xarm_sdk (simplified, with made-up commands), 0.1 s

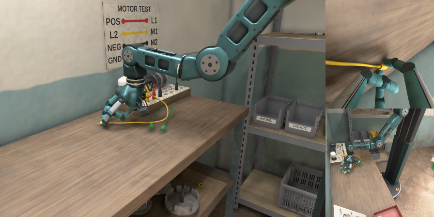R 605 -65 9, 57 30 -77, 67 36 64, 32, tips 0 30 107, 18 10 152, -19 11 153. Base. Camera 204 674 359, 26 -90 -34, -96 -28 1
arm.set_servo_cartesian([604.6, -64.8, 8.6, 140.0, 0.2, 118.2])
arm.set_gripper_position(183)
arm.move_thumb(0.0, 29.8, 106.8)
arm.move_index(18.1, 10.4, 152.3)
arm.move_middle(-19.0, 11.0, 152.5)
base.move(0.0, 0.0, 0.0)

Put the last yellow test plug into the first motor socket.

arm.set_servo_cartesian([604.3, -64.6, 8.7, 140.0, 0.2, 118.2])
arm.set_gripper_position(169)
arm.move_thumb(0.0, 29.6, 106.0)
arm.move_index(13.7, 8.1, 152.4)
arm.move_middle(-14.5, 8.3, 152.5)
